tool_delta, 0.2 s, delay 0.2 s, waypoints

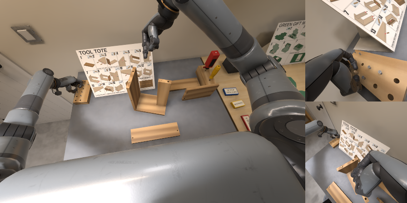R -20 306 357, -18 77 -61, -45 48 75, 0, tips 23 43 81, 23 47 124, 6 44 75, -13 40 67. L -511 666 447, 2 100 4, -45 4 -89, 6, tips 18 -30 108, 25 -62 109, 6 -44 75, -13 -40 66. Base. Head -9 62. Camera 698, 0 89 46, 100 0 0

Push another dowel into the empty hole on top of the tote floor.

R500500500499500500500t502499499i500501500m500500500r500500500 L500500500500500500494t500495500i500509500m500500500r500500500 B500500500 E500499
